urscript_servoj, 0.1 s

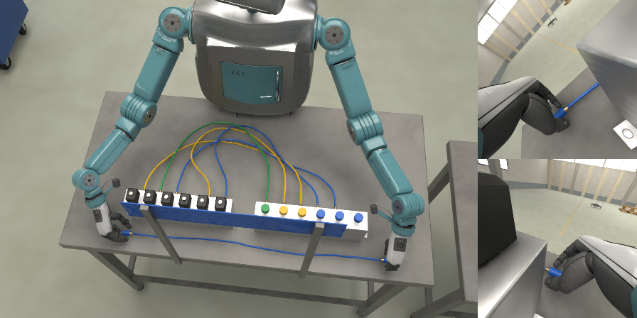R joints 51 21 13 42 46 -68 -22, 630 -355 15, 0 51 -86, 100 1 0, 15, tips 15 26 124, 15 68 126, 6 43 74. L joints 49 25 12 50 24 -64 -26, 618 479 16, 0 1 -100, -100 -2 0, 15, tips 15 -26 124, 15 -68 125, 7 -44 74. Torso joints 355. Base. Camera 1034 133 1427, -45 -10 -89, -13 99 -4
servoj([0.8876, 0.3581, 0.2322, 0.7332, 0.8002, -1.1920, -0.3837]) # right
rq_move(216) # right
set_thumb([0.015, 0.026, 0.124]) # right
set_index([0.015, 0.068, 0.126]) # right
set_middle([0.006, 0.043, 0.074]) # right
servoj([0.8522, 0.4279, 0.2068, 0.8794, 0.4167, -1.1242, -0.4506]) # left
rq_move(216) # left
set_thumb([0.015, -0.026, 0.124]) # left
set_index([0.015, -0.068, 0.125]) # left
set_middle([0.007, -0.044, 0.074]) # left
set_torso([0.355])
set_base([0.000, 0.000, 0.0000])

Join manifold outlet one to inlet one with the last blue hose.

rq_move(217) # right
set_index([0.015, 0.067, 0.126]) # right
set_middle([0.006, 0.044, 0.074]) # right
servoj([0.8463, 0.4276, 0.2078, 0.8898, 0.4166, -1.1285, -0.4474]) # left
rq_move(214) # left
set_thumb([0.015, -0.025, 0.125]) # left
set_index([0.015, -0.069, 0.125]) # left
